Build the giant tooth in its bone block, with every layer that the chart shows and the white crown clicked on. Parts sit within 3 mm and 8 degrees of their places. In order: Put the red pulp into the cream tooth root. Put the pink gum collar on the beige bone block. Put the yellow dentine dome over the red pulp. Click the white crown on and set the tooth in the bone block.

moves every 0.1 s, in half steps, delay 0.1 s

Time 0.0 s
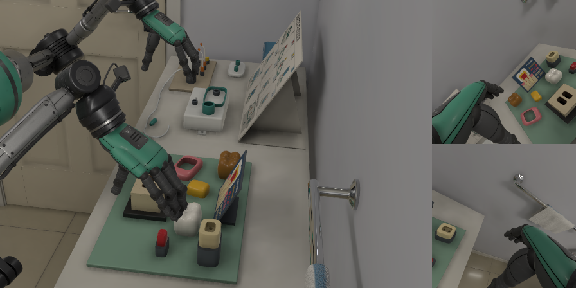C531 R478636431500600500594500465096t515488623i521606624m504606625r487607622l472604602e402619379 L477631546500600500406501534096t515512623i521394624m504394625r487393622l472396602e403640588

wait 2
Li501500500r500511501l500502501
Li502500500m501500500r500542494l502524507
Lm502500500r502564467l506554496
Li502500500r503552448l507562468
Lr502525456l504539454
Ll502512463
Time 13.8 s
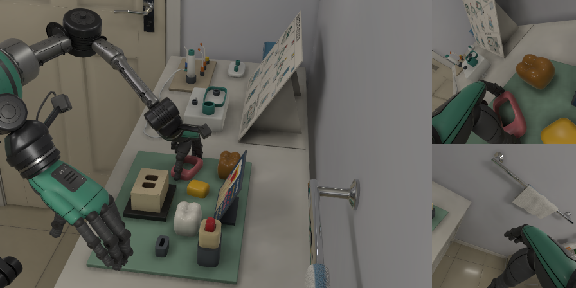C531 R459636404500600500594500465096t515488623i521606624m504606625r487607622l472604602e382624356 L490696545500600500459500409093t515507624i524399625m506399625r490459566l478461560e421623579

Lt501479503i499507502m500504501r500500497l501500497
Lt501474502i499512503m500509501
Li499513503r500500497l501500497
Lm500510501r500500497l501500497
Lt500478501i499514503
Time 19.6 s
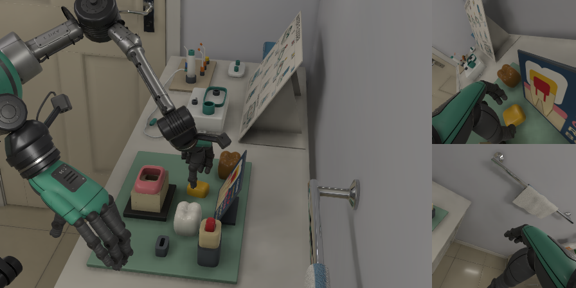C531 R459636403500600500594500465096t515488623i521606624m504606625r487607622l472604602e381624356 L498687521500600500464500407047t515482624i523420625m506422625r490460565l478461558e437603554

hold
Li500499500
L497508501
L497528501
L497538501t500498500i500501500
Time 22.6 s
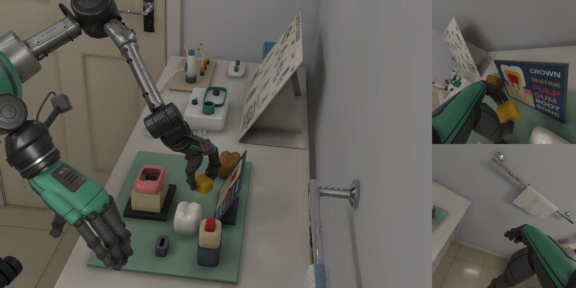C531 R459636403500600500594500465096t515488623i521606624m504606625r487607622l472604602e382624356 L500680505500600500427500431035t515477624i524428625m507428625r490458556l478459551e437599552

L506470444499538502500
L507470442500538500500
L507472442498536499500
L507474442498536499500
L507476442500538500500
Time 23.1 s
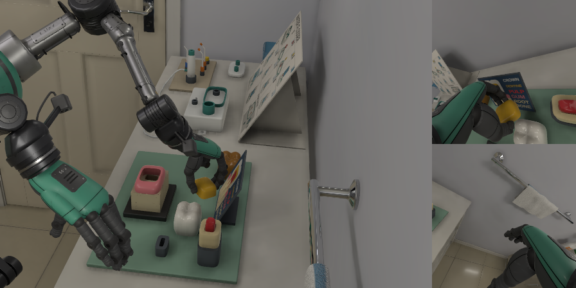C531 R459636403500600500594500465096t515488623i521606624m504606625r487607622l472604602e382624356 L502673491500600500410500456035t515477624i524428625m507428625r490458556l478458551e437596549

L506478441499538502500
L506478441497538501500e508508491
L507480440498536499500e513522499
L508482441498536499500e516522491
L508488441500536500500
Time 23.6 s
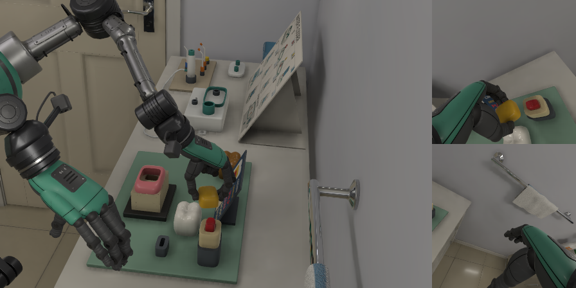C531 R459636404500600500594500465096t515488623i521606624m504606625r487607622l472604602e382624356 L504668476500600500401500487035t515477624i524428625m507428625r490458556l478458551e439599546

L507494440498536499500
L503504452497532501500
L503510471497522501500
L501512488500512500500
hold
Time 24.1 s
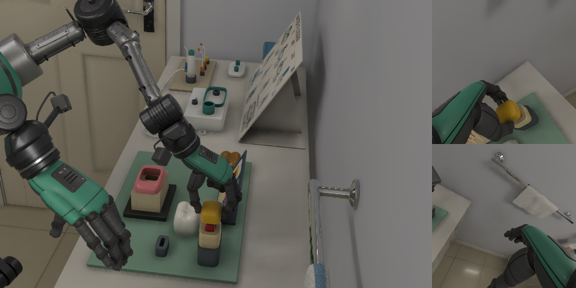C531 R459636404500600500594500465096t515488623i521606624m504606625r487607622l472604602e382624356 L506669466500600500401499511035t515477624i524428625m507428625r490458556l478458551e442600542

hold
L500500500498500499500
hold
hold
L499504502503500499500
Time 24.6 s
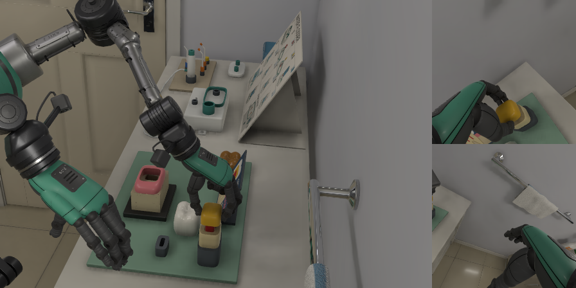C531 R459636404500600500594500465096t515488623i521606624m504606625r487607622l472604602e382624356 L506669466500600500401500512035t515477624i524428625m507428625r490458556l478458551e442600542

L497510501507502497500
L498518499
L498524499
L500522500
L499516502
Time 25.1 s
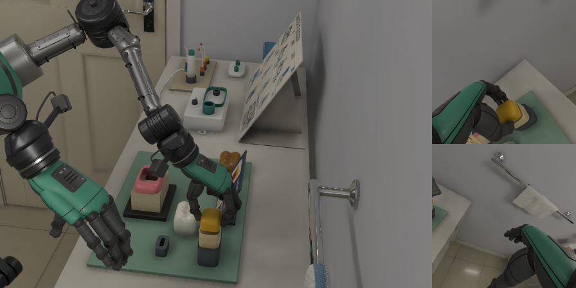C531 R459636403500600500594500465096t515488623i521606624m504606625r487607622l472604602e382624356 L506674466501600503401501513035t515477624i524428625m507428625r490458556l478458551e443601540

hold
hold
hold
L500500500t501490498i500505499m499505499
Lt499500500i500501500m500501500
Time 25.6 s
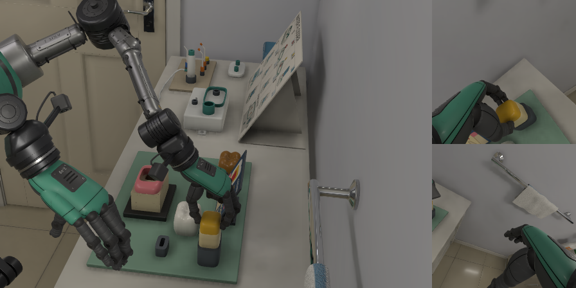C531 R459636404500600500594500465096t515488623i521606624m504606625r487607622l472604602e382624356 L506675466501600503401501512036t515478624i524428625m506427625r490458556l478458551e443601540

Lt500501500i500499500m500499500
Lt500501500i500498500m500498500
Lt500501500i500497500m500497500
Lt500502500i500497500m500497500
hold
Lt500502500m500499500r500501502l500501501
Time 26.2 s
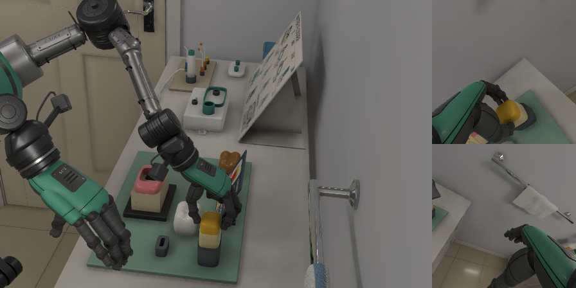C531 R459636404500600500594500465096t515488623i521606624m504606625r487607622l472604602e382624356 L506675466501600503401501512043t515481624i524424625m506423625r490458556l478458551e443601540

L500486500t500506500i500496500m500496500r500502506l501502505
L499464502t500511500i500490500m500491500l500501504
L489454524496498499500t500514500i500486500m500487500l500501503
L470462559489498502500t500511500r500500502l500500502
L456486586486498503500m500494500r500500502
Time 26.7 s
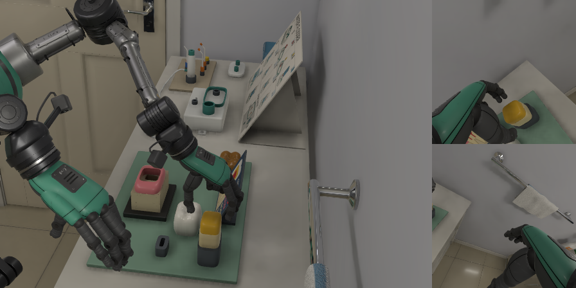C531 R459636403500600500594500465096t515488623i521606624m504606625r487607622l472604602e382624356 L502667473501600498401501511071t515496624i524410625m506410625r490460562l478460556e439600548

L451512595485498504500r500500502
L457536579485498504500r500500502l500500502
L469550554488498504500r500500502
L483550529491500503500r500500502e482546541
L494538513l501500501
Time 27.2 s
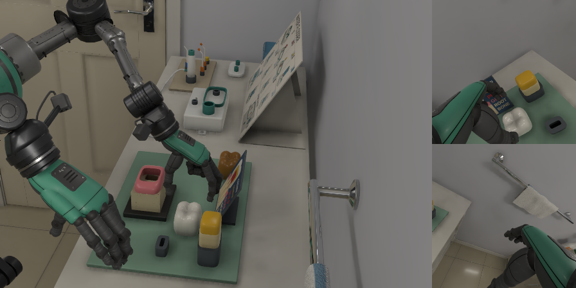C531 R459636404500600500594500465096t515488623i521606624m504606625r487607622l472604602e382624356 L493677488499599487401500510073t515497624i524409625m506409625r490460565l478460558e429611570

L497522505497500501500
hold
Ll500501501
hold
hold
L503520499
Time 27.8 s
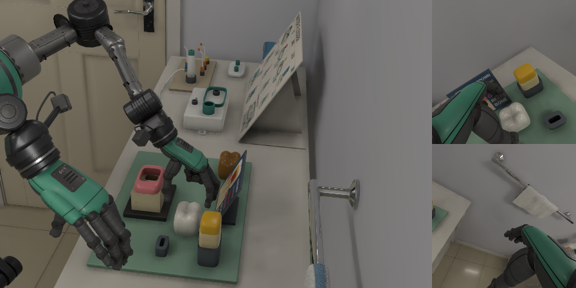C531 R459636404500600500594500465096t515488623i521606624m504606625r487607622l472604602e382624356 L493679488499599486401500510073t515497624i524409625m506409625r490460566l478461560e429613571

L502540501
L501554503
L499556502t500497500i500503500m500503500
L500546500t501492501i499504501
L498530499t500498500i500502500m500502500
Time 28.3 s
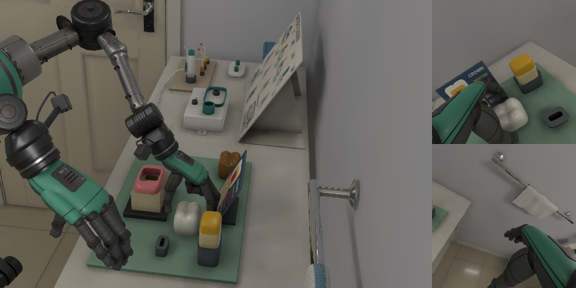C531 R459636404500600500594500465096t515488623i521606624m504606625r487607622l472604602e382624356 L494690488499599486401500510071t515496624i524410625m506411625r490460566l478461560e431615568

L500514500t500492500i500504500m500504500l500500499
Lt500502500i500500499m500501500l501500500
Lt500502500
Lt500499500i500502500m500503500
Lt500491500i500509501m500509500
Lt500489500i500513501m500512500
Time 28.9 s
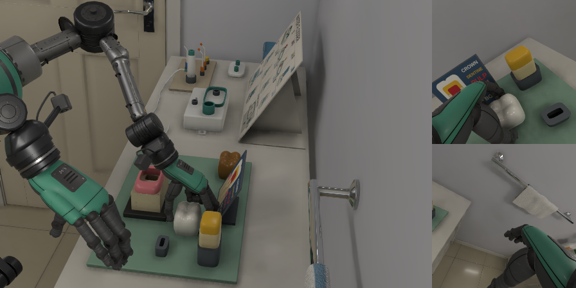C531 R459636404500600500594500465096t515488623i521606624m504606625r487607622l472604602e382624356 L494693488499599486401500510059t515490625i524416625m506417625r490460566l479461559e432615568

Lt500495500i500512500m500512500
Li500501499m500502499
Lt501483498i499504499m500505498r500500498l500499498
Lt502470495i499508499m499508497r500500497l500500497
Lt502469494i499512499m499512497
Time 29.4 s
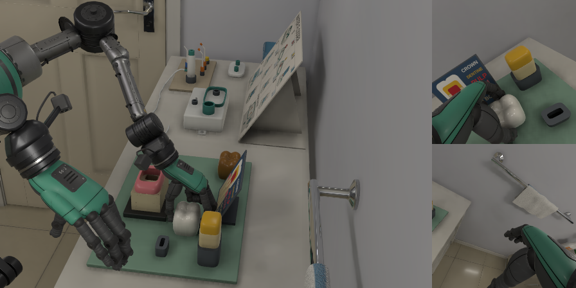C531 R459636404500600500594500465096t515488623i521606624m504606625r487607622l472604602e382624356 L494693488499599486401500510053t515487625i524420626m506420625r490460564l479461558e432615568

Lt502469493i499516497m499516496r500500497l501500497
Li499517497m500517496r500500497
Ll501499498
Lm500516496r500500497l500500498
hold
L499494502r500499497l500500498
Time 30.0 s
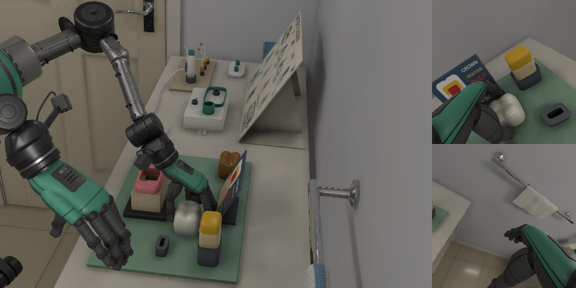C531 R459636404500600500594500465096t515488623i521606624m504606625r487607622l472604602e382624356 L494693488499599486401500510052t515487625i524421625m507420625r490460559l479461554e432615568

L500472500
L501444498
L504414491r499499498l500499499
L508394484
L517388468e503464481
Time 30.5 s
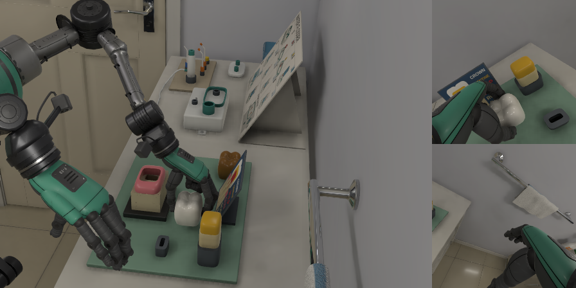C531 R459636404500600500594500465096t515488623i521606624m504606625r487607622l472604602e382624356 L494680487499599486401500510052t515487625i524421625m507420625r490459557l479460552e429610569

L526396455
L536420435502502501500r500498499l500499499
L543444421
L538486422
L531516436
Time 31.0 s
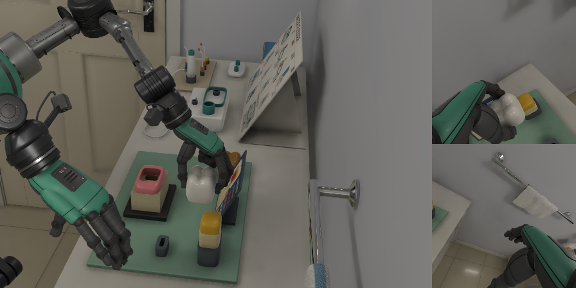C531 R459636403500600500594500465096t515488623i521606624m504606625r487607622l472604602e382624356 L503660471498599487401499511052t515487625i524421625m507420625r490457556l478458551e437600553

L520532463498500499500
L510526485
L503516499
hold
hold
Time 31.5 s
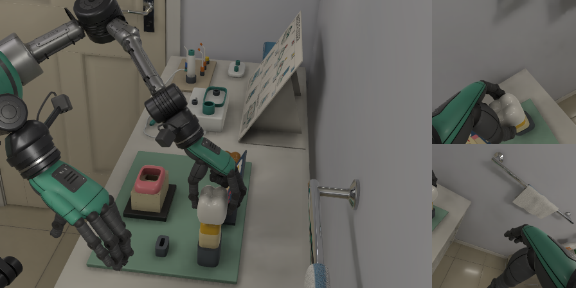C531 R459636404500600500594500465096t515488623i521606624m504606625r487607622l472604602e382624356 L506665466498599486401500511052t515487625i524421625m507420625r490457556l478458551e440601547

hold
L498504503t503463490i498518497m499519495
L495508504t505448479i497527493m499527490l500500501
L495520504t506445476i497529492m499529489
L497530501t506443475i497531492m499531489
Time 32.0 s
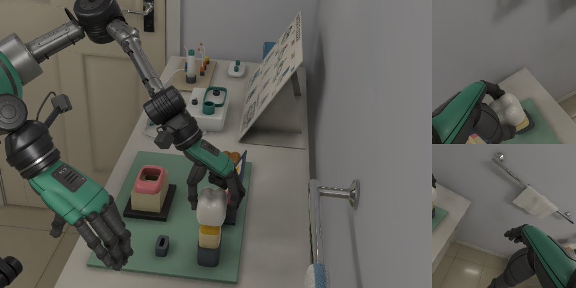C531 R459636404500600500594500465096t515488623i521606624m504606625r487607622l472604602e382624356 L506667466499599486401500511051t515486624i524420625m507420625r490457556l478458551e440601548

L498538499t506444475i497532491l501500500
L500538500
L499530502
L499520502
L500516500
